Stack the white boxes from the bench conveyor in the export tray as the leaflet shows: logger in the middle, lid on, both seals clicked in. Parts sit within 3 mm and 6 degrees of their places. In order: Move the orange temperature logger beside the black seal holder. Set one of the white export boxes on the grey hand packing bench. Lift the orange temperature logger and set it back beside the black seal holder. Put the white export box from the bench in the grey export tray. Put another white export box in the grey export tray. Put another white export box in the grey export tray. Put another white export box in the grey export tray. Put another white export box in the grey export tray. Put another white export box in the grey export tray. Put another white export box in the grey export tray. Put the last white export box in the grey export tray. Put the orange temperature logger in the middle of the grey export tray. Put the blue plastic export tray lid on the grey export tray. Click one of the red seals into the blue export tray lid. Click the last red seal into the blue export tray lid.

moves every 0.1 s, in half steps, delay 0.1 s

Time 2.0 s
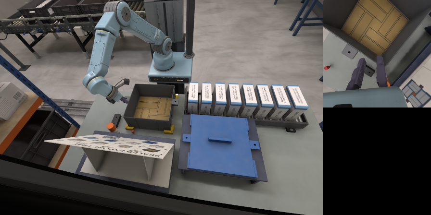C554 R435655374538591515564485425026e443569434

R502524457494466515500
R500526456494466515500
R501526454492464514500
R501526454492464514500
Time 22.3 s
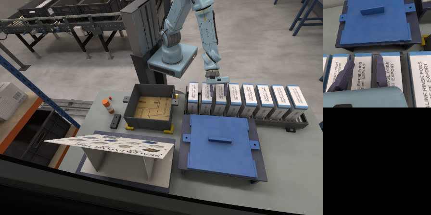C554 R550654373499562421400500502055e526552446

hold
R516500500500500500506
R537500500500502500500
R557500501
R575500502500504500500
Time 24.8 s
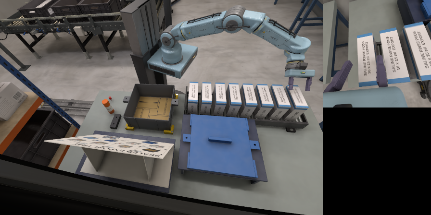C554 R644653375487562422401500516061e581598448

R500500500
hold
hold
Re495502488
Re490504478
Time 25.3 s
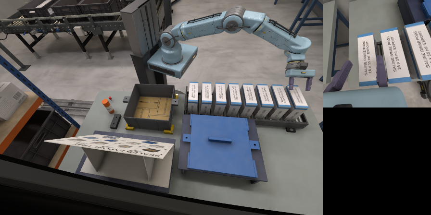C554 R645653375487562422401500516061e581598448

Re488506477
R502500501e488508477
Re488508477
Re488508477
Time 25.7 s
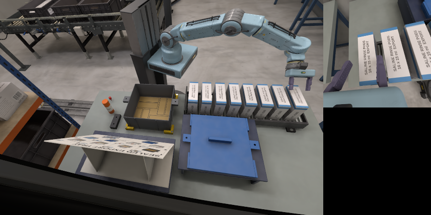C554 R645653375487562422401500516061e578599443

R500500500e488512477
Re488514477
Re488514477
Re490514478
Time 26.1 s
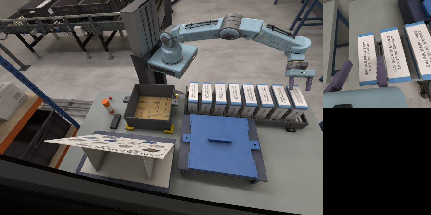C554 R644653375487562422401500517061e576602438

R502500501e490516481
R502500501e493514484
hold
hold
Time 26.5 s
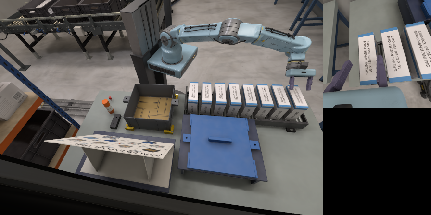C554 R644653375487562422401500517061e574604434

hold
R501510494
R501520487
R500524479
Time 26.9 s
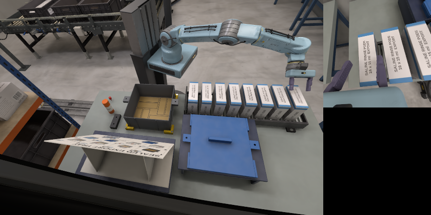C554 R645655374487562422401500517061e574605434

R500520477
R499516481
R502510489
R500504496
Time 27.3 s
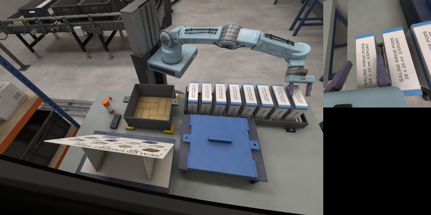C554 R645658370486562422401499517061e575610433

R501502498
hold
hold
R500500500498500499460
R500500500498500499460
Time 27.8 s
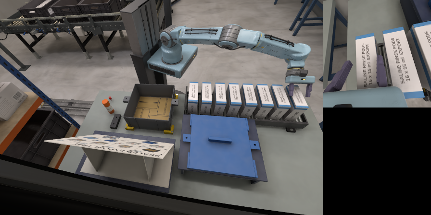C554 R645659370486562422401500517061e575611433

R500500500500500500460
R500500500500500500460
R500500500500500500490
R500500500500500500490
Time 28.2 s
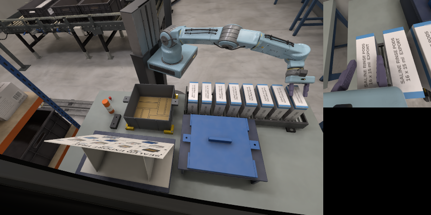C554 R645659370487561422401500517049e575611433

R500498500500500500490
R500484500
R500464500
R500440500
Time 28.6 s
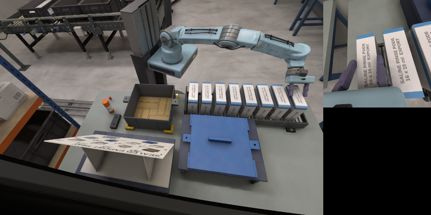C554 R645658370487561422401500517048e575610433

R497422501501502498500e495468509
R496404500e493462512
R492396498498502499500e495460516
R485406498498504499500e496460514
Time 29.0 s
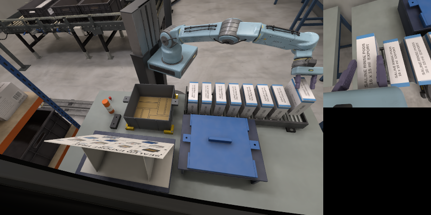C554 R644642370486562423402500517048e574603435

R476424498500508500500e490466510
R453450494498514499500
R427474490498518499500
R404490486498524499500
